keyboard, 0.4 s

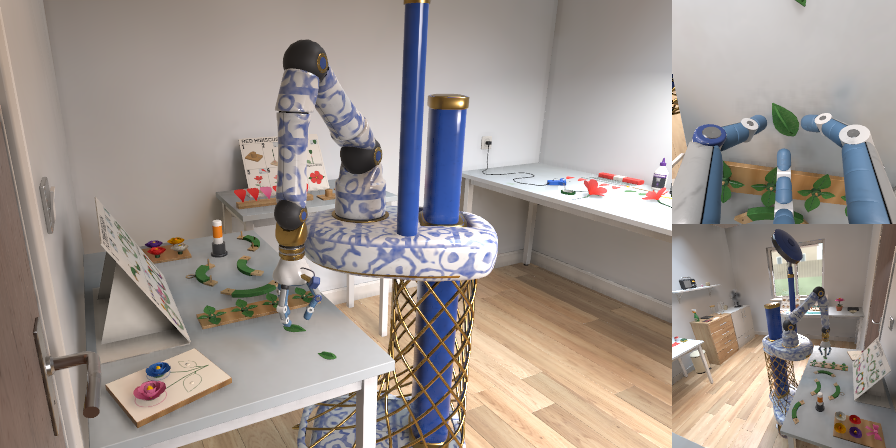R -101 560 1061, 0 100 0, -99 0 -13, 45, tips 0 -31 147, 27 15 146, -27 15 147. Base. Camera 595, 0 30 95, 100 0 0

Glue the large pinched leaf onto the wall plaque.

> a1 f19
